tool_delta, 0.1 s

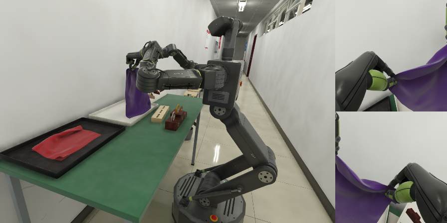R -155 124 1286, -48 88 -3, -86 -47 22, 0, tips 15 38 125, 16 53 126, 6 45 63, -11 43 56, -22 42 51. L -216 124 1121, -35 88 32, 81 46 -37, 0, tips 15 -40 125, 16 -55 126, 6 -45 63, -10 -43 56, -22 -42 51. Base. Camera 1235, 2 33 94, 100 -6 0

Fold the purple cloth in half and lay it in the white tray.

R504500476499501498500t501516495i503485494m500499500r500500500l500500500 L506501475502499499500t501485495i502515495m500501501r500500500l500500500 B500500500
